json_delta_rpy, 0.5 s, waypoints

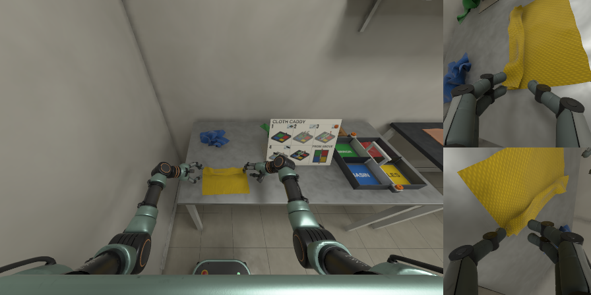R 585 -156 879, 32 52 -79, 30 74 61, 32, tips 0 -25 145, 12 24 147, -12 24 147. L 586 126 874, 39 -63 -67, -86 0 -51, 31, tips 0 25 146, 12 -24 147, -12 -24 147. Base. Head 0 49. Camera 133 0 1610, 66 0 -75, 0 -100 0

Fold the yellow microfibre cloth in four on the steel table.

{"right": {"position": {"x": -5.5, "y": 3.5, "z": -1.3}, "rotation": {"roll": 6.5, "pitch": 12.5, "yaw": -15.2}, "thumb": {"thumb_x": 0.0, "thumb_y": -0.1, "thumb_z": 0.0}, "index": {"index_x": 0.0, "index_y": 0.1, "index_z": -0.1}, "middle": {"middle_x": 0.0, "middle_y": 0.1, "middle_z": -0.1}}, "left": {"position": {"x": -5.5, "y": -4.1, "z": -2.1}, "rotation": {"roll": 0.6, "pitch": 2.8, "yaw": 0.0}, "thumb": {"thumb_x": 0.0, "thumb_y": 0.1, "thumb_z": 0.0}, "index": {"index_x": 0.0, "index_y": -0.1, "index_z": -0.1}, "middle": {"middle_x": 0.0, "middle_y": -0.1, "middle_z": -0.1}}, "base": {"forward": 0.0, "left": 0.1, "turn_left": 0.0}}
